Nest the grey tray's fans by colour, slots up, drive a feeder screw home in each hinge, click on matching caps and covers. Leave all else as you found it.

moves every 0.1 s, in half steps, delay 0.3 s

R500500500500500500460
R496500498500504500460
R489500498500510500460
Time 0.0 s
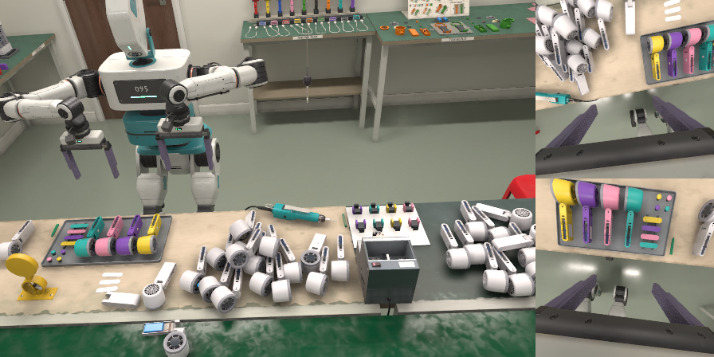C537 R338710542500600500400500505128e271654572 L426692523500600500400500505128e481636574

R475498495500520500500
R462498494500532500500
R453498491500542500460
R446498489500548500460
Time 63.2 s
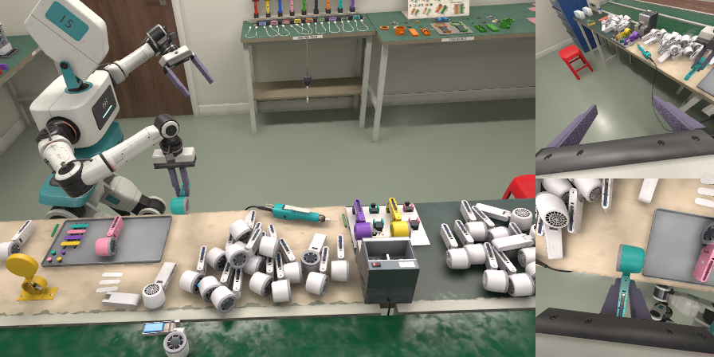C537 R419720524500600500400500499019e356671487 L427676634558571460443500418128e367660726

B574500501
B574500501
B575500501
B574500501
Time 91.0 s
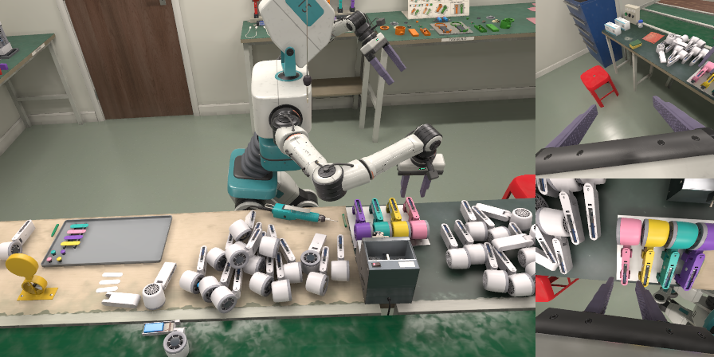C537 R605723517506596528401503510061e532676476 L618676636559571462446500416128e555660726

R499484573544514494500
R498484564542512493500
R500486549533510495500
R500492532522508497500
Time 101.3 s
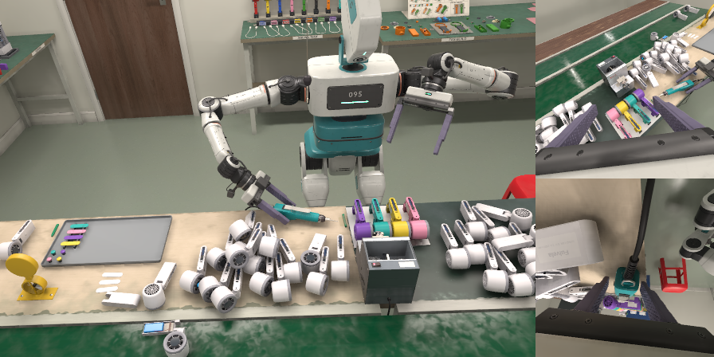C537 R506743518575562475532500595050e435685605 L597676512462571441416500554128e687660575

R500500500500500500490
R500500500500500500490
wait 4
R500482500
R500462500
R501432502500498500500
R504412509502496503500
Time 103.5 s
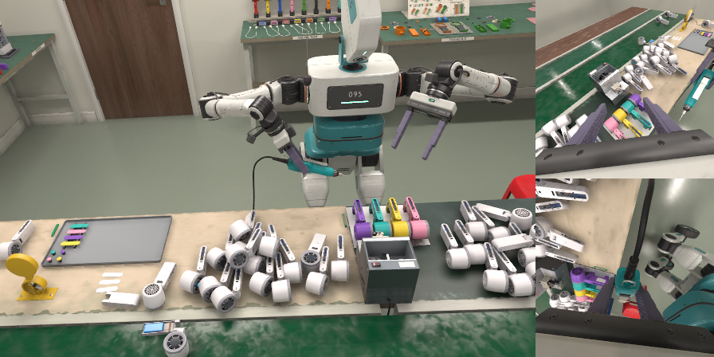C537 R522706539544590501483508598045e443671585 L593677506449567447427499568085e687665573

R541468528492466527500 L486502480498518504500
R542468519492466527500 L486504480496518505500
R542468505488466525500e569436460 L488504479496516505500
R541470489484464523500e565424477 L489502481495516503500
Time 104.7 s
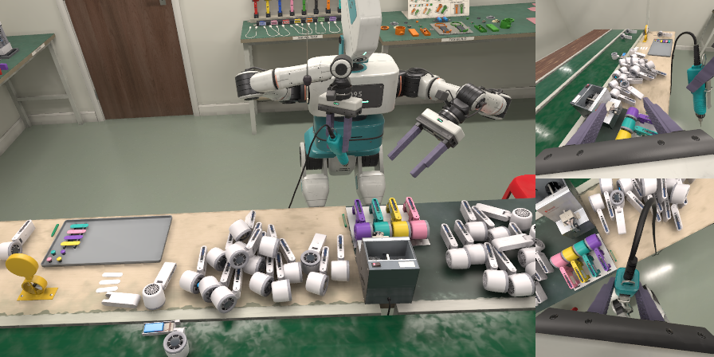C537 R547689534497598482417507555045e479642563 L585678493427559466457498590085e679674565

R537472409475460505500 L490504482495514503500
R537472409476462507500 L491502487497510502500
R537472409476462507500 L495500493498506501500
R538472411475462505500 L499500498
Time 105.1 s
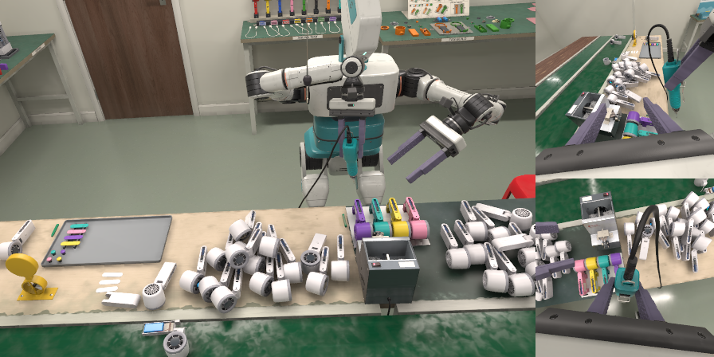C537 R556683512500593463403509523045e488641559 L582679488420555476471499596085e672676560

R538470413475462505500
R534472419477464506500
R527478437481472504500
R518484459487482502500
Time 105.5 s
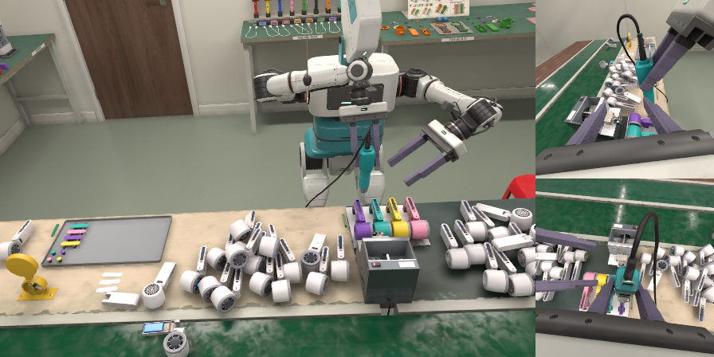C537 R564678492508585448400505494045e494642557 L581679487419555479475500597085e670676559

R509490482493490500500
hold
hold
R498496501
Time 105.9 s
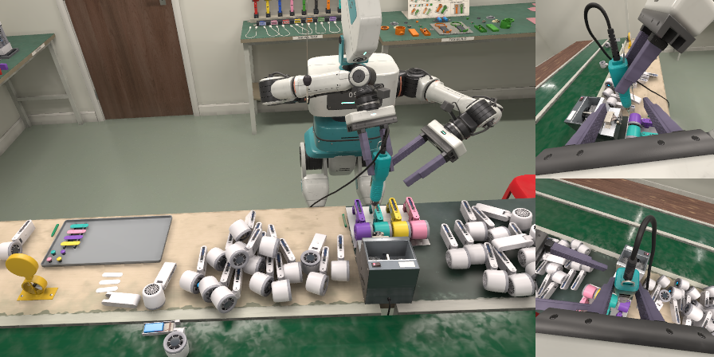C537 R569674481515580441403501476045e496644556 L581679487419555479475500597085e671676559

hold
hold
hold
hold
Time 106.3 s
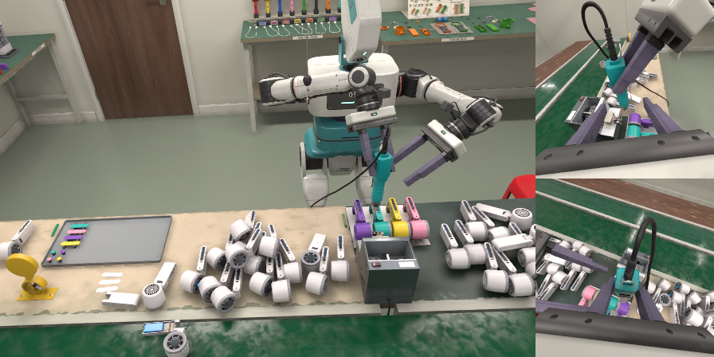C537 R569674480516579441403500474045e496644555 L581679487419555478475500597085e671676559

hold
hold
hold
hold
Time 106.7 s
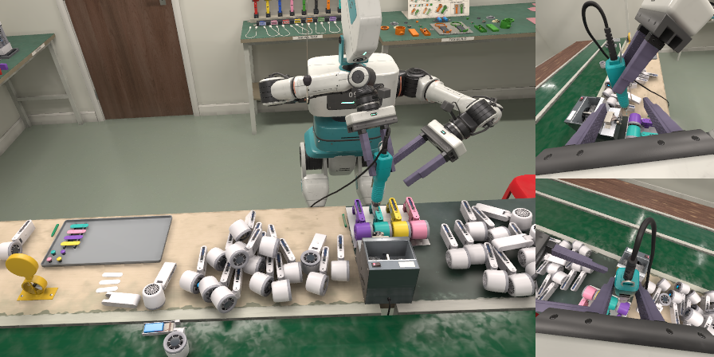C537 R569674480516579441403501474045e496644555 L581679487419555478474500597085e671676559

hold
hold
hold
R503500493 L497506492500500500475
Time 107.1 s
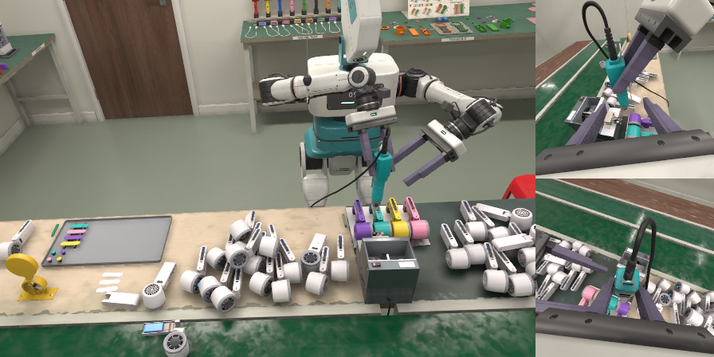C537 R569674480516579441403501474045e496644555 L581679487419555478474500597085e671676559

R503504486 L493512483
R502508479501500497500 L482524474
R500508476 L471530469
R500508476499500496500 L465534466
R501508477501500497500 L466532465e463502482
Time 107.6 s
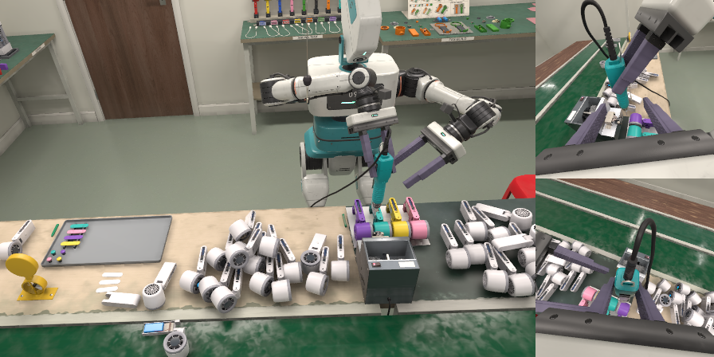C537 R569675479516579441403501474045e497645555 L580681485419555479475500597085e669677558

R502508479501500497500 L477526470
R503506483 L490516478
R500500490 L498508489
hold
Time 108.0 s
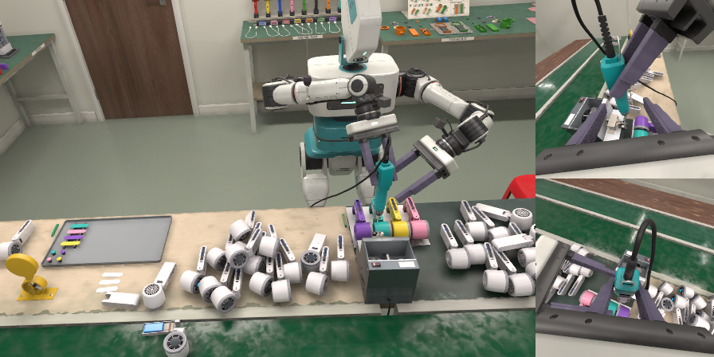C537 R569678473518579442403504475045e500648553 L573688477419555479475500597066e660678553

hold
hold
hold
R501504502 L500506500
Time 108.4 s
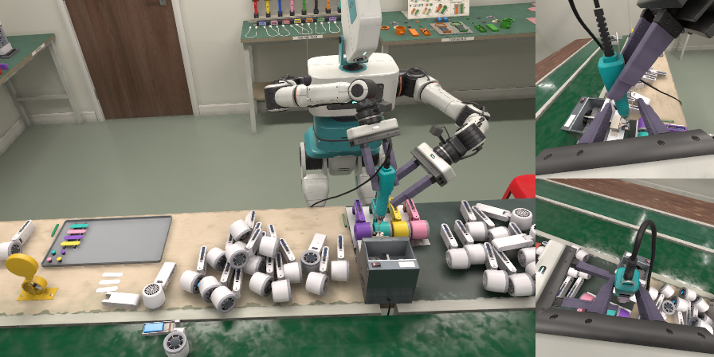C537 R570678471519579442403504475045e500648553 L572690475419555479475500597060e658678553

R501512502 L500512500
R498514501 L500514500
R498508501 L500512500
R500502500
hold
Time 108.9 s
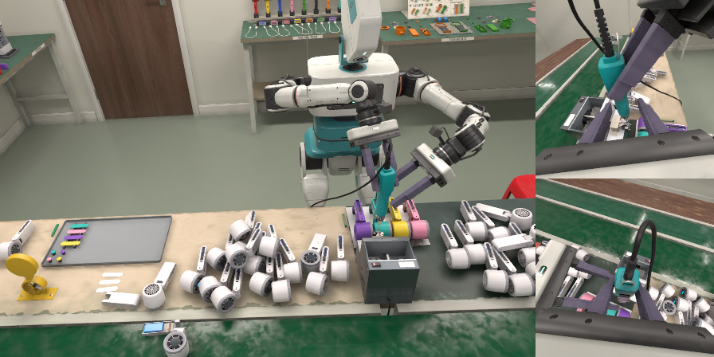C537 R570680471519579442403504475045e499649553 L572692475419555479474500597060e659680553

L500500500
hold
hold
hold
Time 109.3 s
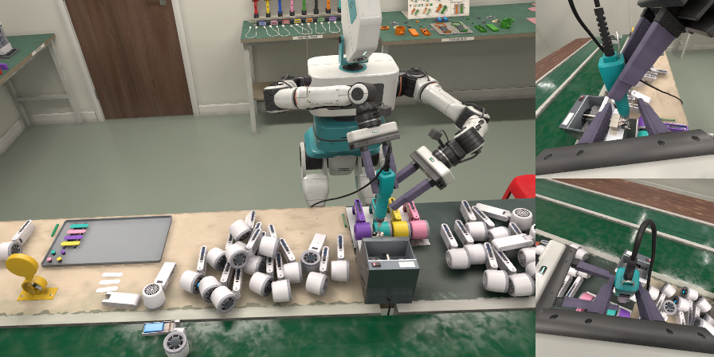C537 R570681471519579442403504475045e499649553 L572693475419555478474500597060e659680553

hold
hold
hold
R498500501
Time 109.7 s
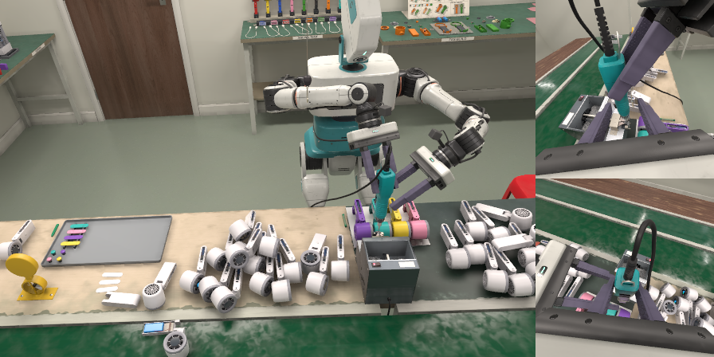C537 R570681471519579442403504475045e499649553 L572693475419555478474500597060e659680553

hold
hold
L499500498
R500500500
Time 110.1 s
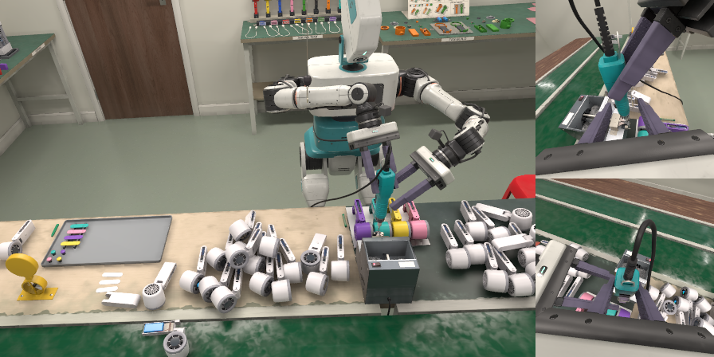C537 R570681471519579441403504475045e499649553 L572693475419555478474500597060e659680553

hold
R500498500 L500498500
R500488500 L500488500
R499478503 L501480504
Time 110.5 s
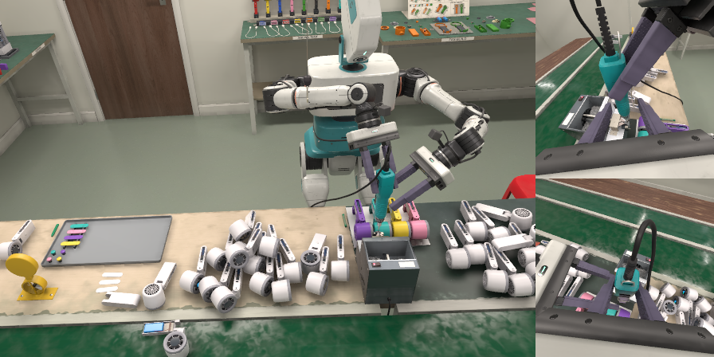C537 R570681471519579441403504475045e499649553 L572693475419555479475500597060e658680553

R501474516 L500480517
R505480535 L501486533
R520490550 L513498547
R539498556 L526512552e560512531
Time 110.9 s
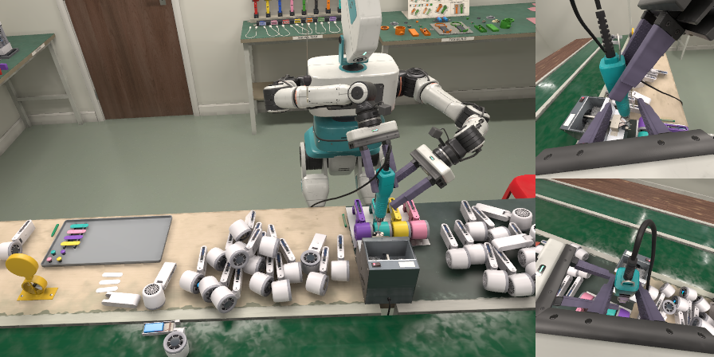C537 R569679471518579442403504475045e499648553 L572690475419555479474500597060e659679553

R561506550501500502500 L539520543e557518534
R573512539 L547526533e548520530
R576512533499500503500 L551528525
R576510533 L554526526
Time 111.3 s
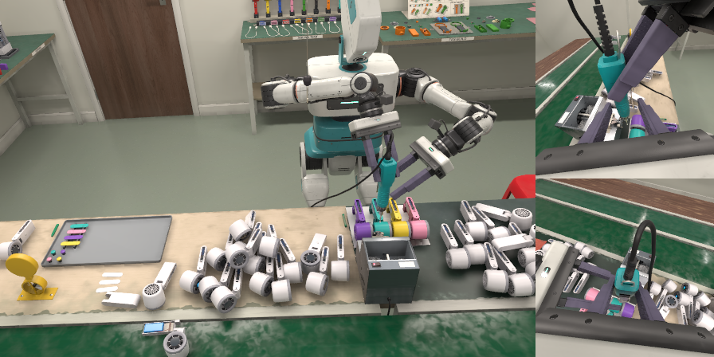C537 R575678482519579441403504475045e501645554 L576691485419555478474501597060e671682559

R574510534 L559522530
R571514533 L563522532
R560520531 L558524531
R548522528 L548526528500502500460
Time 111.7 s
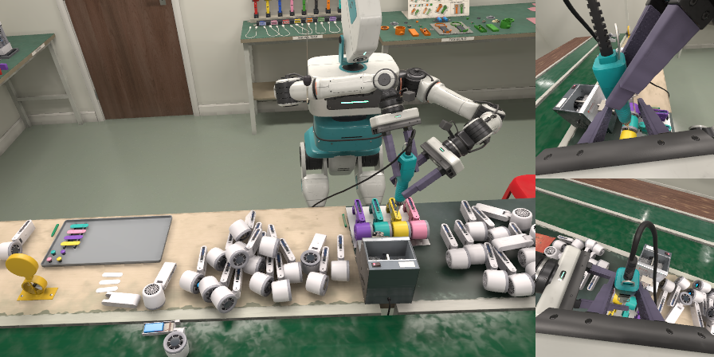C537 R590681488517579442403502475045e511644554 L585696490419554478474501597060e678685564

R535522522 L537522523500500500460
R527516518 L527518518502500499460
R515508511 L512512511
L502504503501502502460
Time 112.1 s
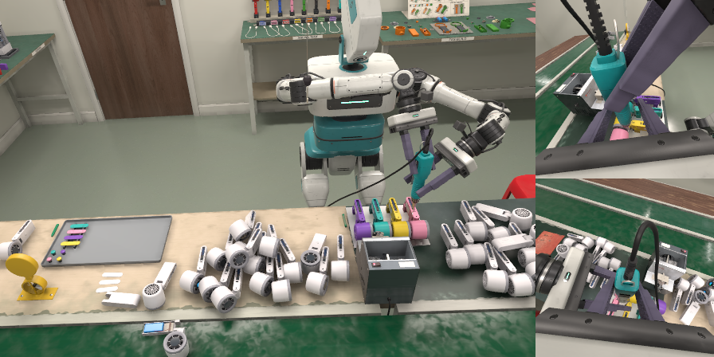C537 R603685494517579442403502475045e521645555 L598701496419554478474501597060e687689574

L497500502501502502490
L497498502500500500490
L497498502500500500490
L497500502500502500500
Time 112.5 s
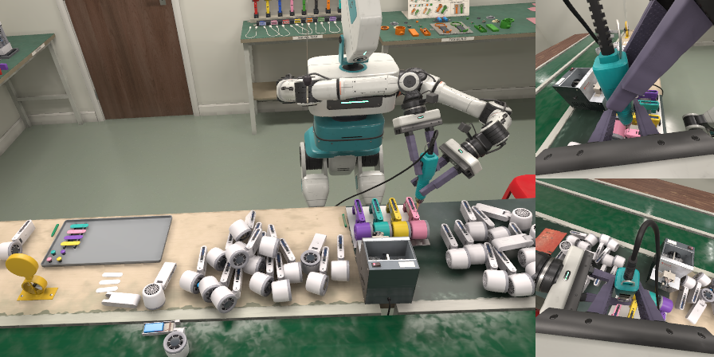C537 R607688497516580442403502475045e524646555 L602704499419554478474500597038e690690577

hold
hold
hold
hold
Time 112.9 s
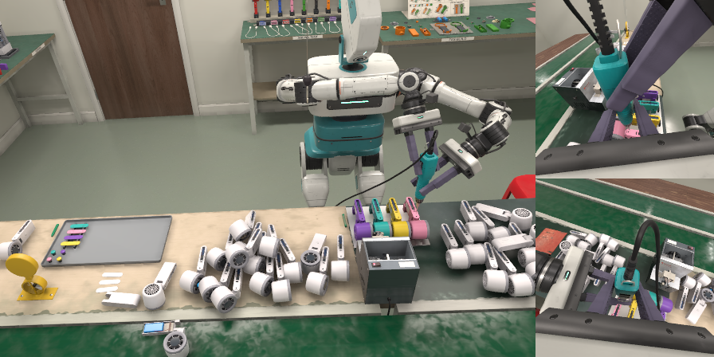C537 R607688497517580442403502475045e524646555 L602704499419554478474500597038e690690577

hold
hold
R501498494 L497502499
R502502492 L499506496e501492497
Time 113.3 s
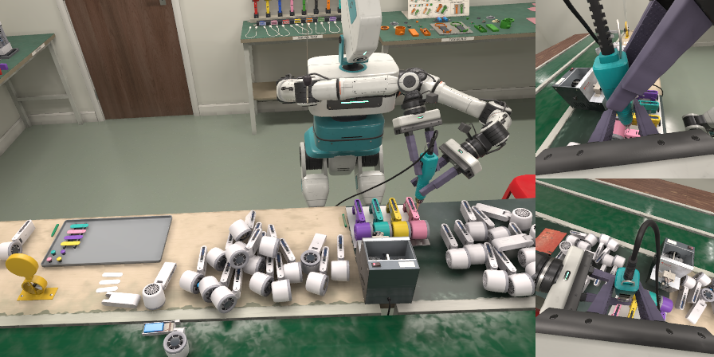C537 R607688497517580442403502475045e524646555 L602704499419554478474500597038e690690577

R503504493 L498508497e499498498
R502502496 L498506501e498500497
R502500499 L497504502e499500498
Le500500500
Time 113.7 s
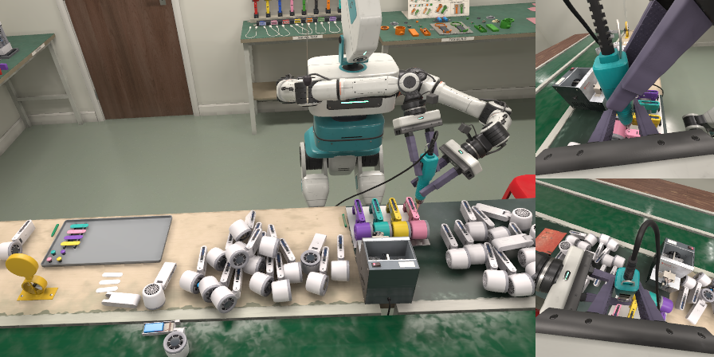C537 R607689496517580442403502475045e524646555 L602705498419554478474500597038e690689577

hold
hold
hold
hold
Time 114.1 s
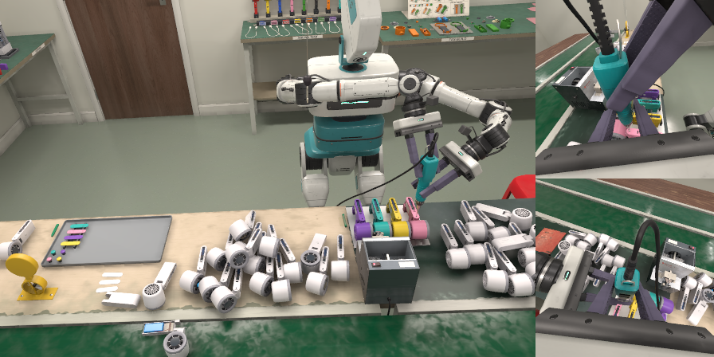C537 R607690496517580442403502475045e524647555 L602705498419554478474500597038e690689577

hold
hold
hold
hold
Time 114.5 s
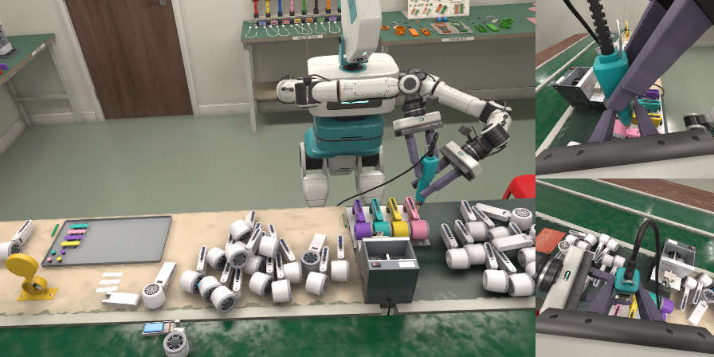C537 R607690496517580442403502475045e524647555 L602705498419554478474500597038e690689577

hold
R499500498 L497502502
L497504502
R501502497 L497506502
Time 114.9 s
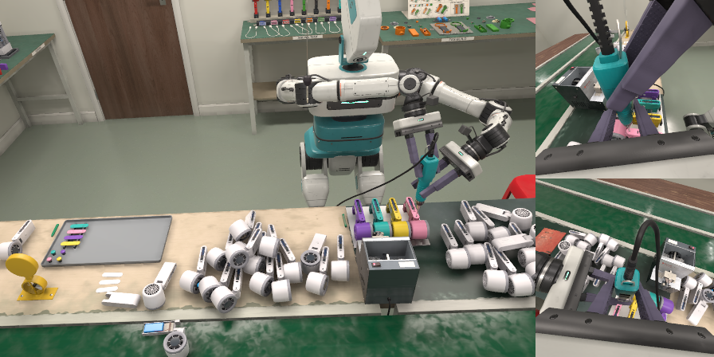C537 R607690496517580442403502475045e524647555 L602705498419554478474500597038e690689577

R502502499
R502502499 L497506502
R502502499 L497506502
R502502499 L497506502
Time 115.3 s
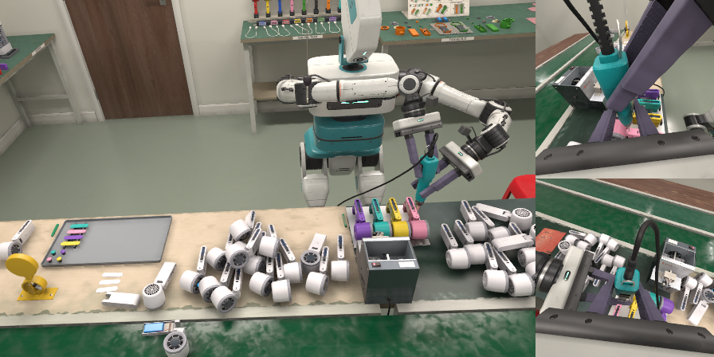C537 R607690496517580442403502475045e524647554 L602706498419554478474500597038e690689577

R502504499 L497506502
L497508502
R501504497 L497508502
R501504497
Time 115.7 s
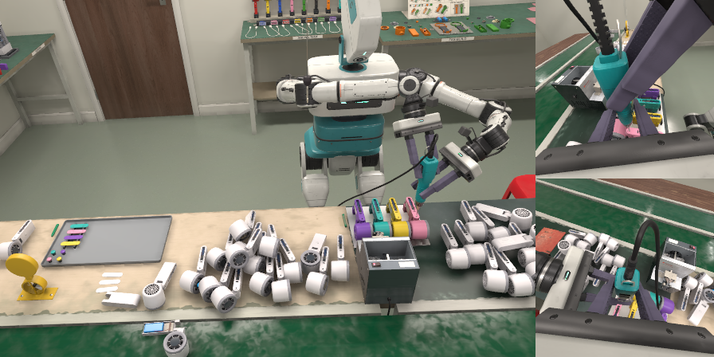C537 R607691496517580442403502475045e524647554 L602707498419554478474500597038e690690577

L497508502
R500502500
hold
hold
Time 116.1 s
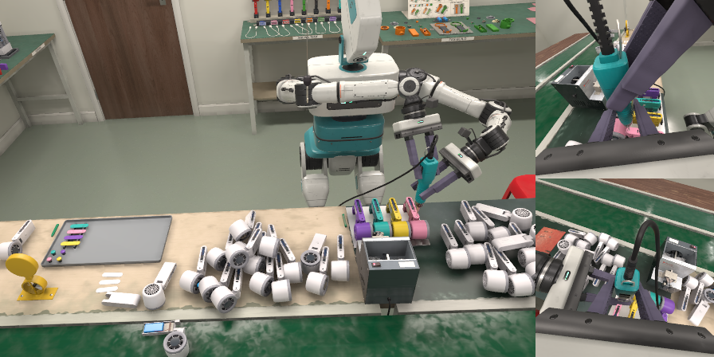C537 R607692496517580442403502475045e524648554 L602707498419554478474500597038e690690577

hold
hold
hold
R502490496 L498494501
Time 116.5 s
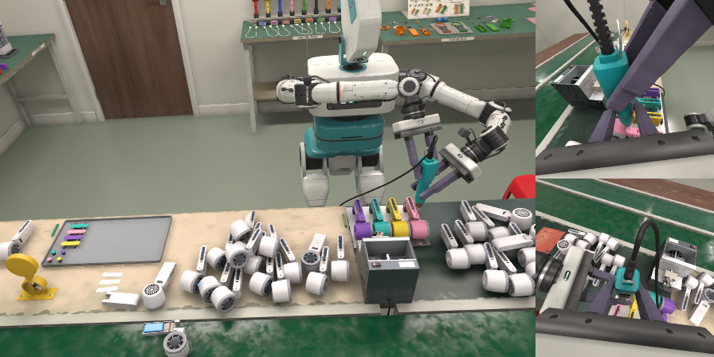C537 R607692496517580442403502475045e524648554 L602707498419554478474500597038e690690577

R500478493 L496482498500502500522
R484466484 L480468489
R465456473 L461460478
R443458464 L439462467
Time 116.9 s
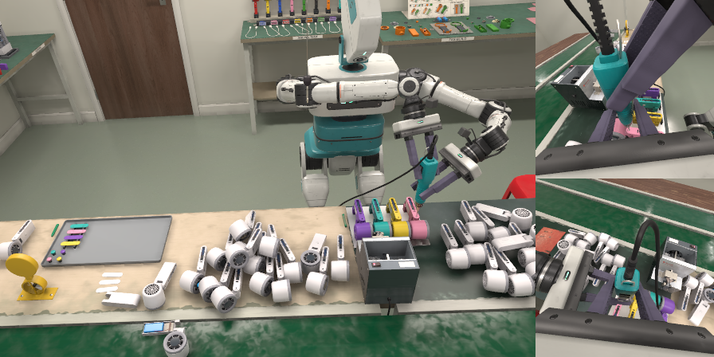C537 R607691496517580442403502475045e524647555 L602706497419554478474500597038e689690576

R428462462 L428466459500500500500
R420472461 L425472462
R419478463 L429476467
R423484466498500501500 L438474470
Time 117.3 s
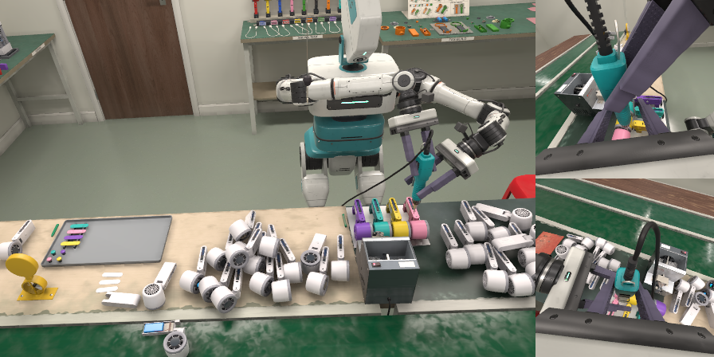C537 R598683490517579442403503475045e516645554 L593699492419554479475500597060e680687566

R425484464 L447470473e454474468
R432488457 L457472466e456472475
R442492450 L466478458
R465498453 L479490459
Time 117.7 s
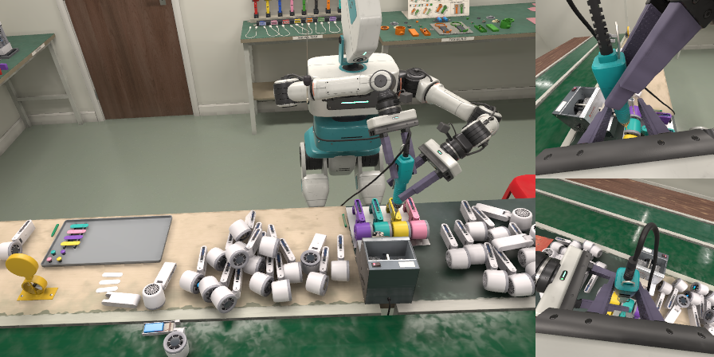C537 R581679482517579441403502474045e503645554 L578693485419555479475499597060e668682558

R487500463498500501500 L493498466
R500498483 L502500482
R501498494 L501500494
hold
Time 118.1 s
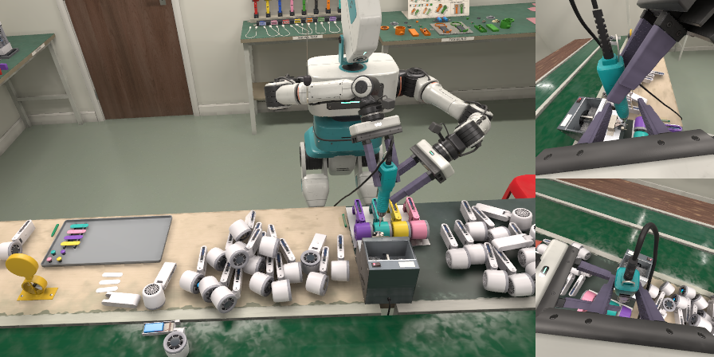C537 R571678472517579442403502475045e502647553 L572690476419555480475499597060e658678553

hold
hold
hold
hold
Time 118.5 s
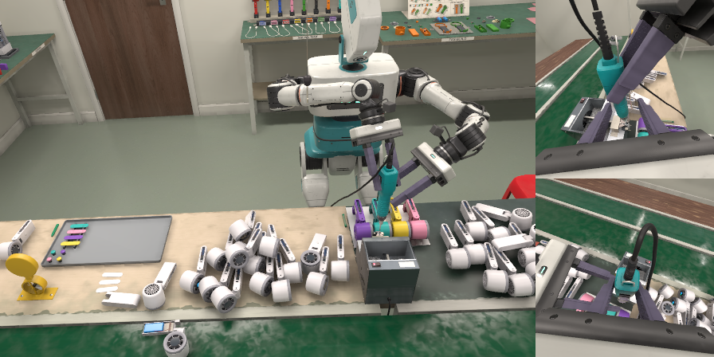C537 R571679470517579441403502474045e502648553 L572690475419554479475500597060e658678553

hold
hold
hold
hold
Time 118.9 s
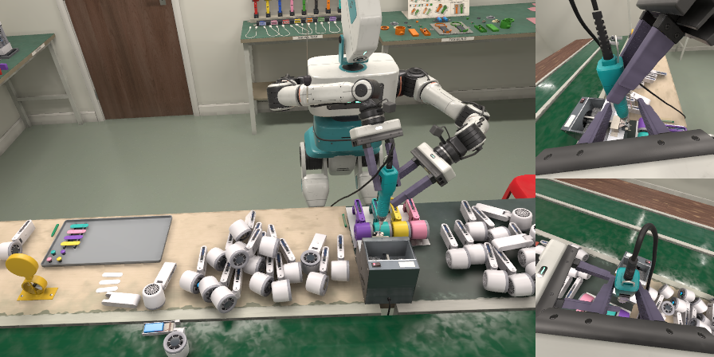C537 R571679470517579441403502475045e502648553 L572690475419554479475500597060e658678553

hold
hold
hold
hold
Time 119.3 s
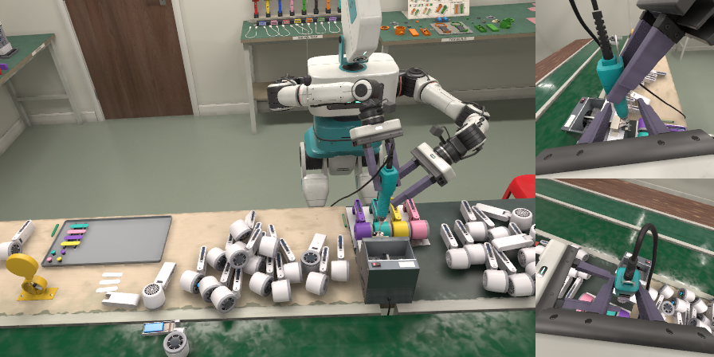C537 R571679470517579441403502475045e502648553 L572690475419554479475500597060e658678553

R496502505 L498504504
R496508508 L497510507
R496510505 L498514504
R498508501 L498512501
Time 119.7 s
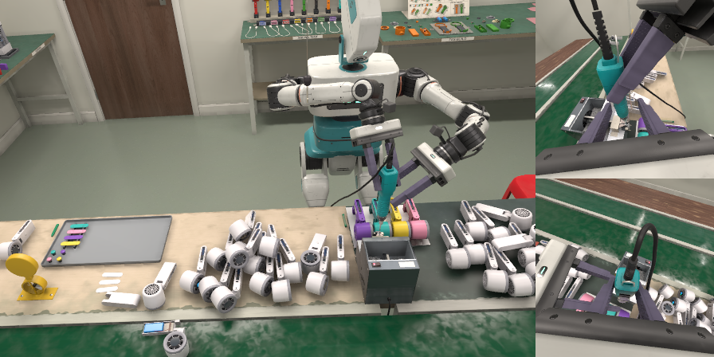C537 R571679470517579441403502474045e502648553 L572690475419554479475500597060e658679553

hold
hold
hold
hold
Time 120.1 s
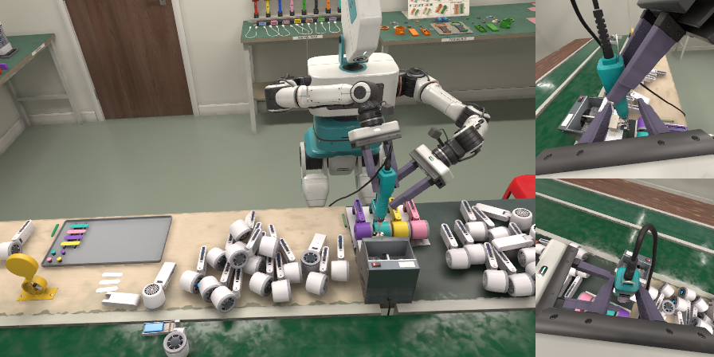C537 R570681471517579441403502475045e500648553 L571692476419554479475500597060e659680553

hold
hold
hold
hold
